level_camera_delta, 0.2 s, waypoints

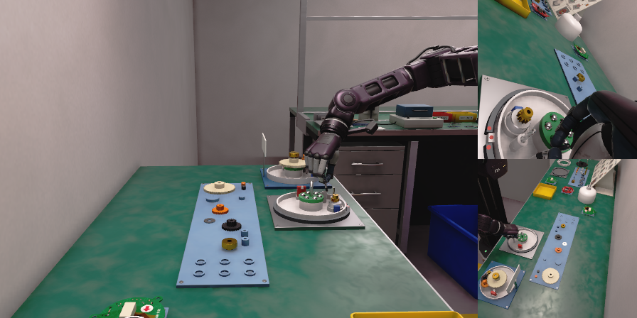R 192 275 856, -5 100 -7, -63 -9 -77, 0, tips 14 31 90, 17 44 92, 5 38 55, -8 35 48, -18 35 44. Base. Camera 332, 0 24 97, 100 1 0

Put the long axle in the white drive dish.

R500497500500500500500t501504498i500496498m500500500r500500500l500500500 B500500500
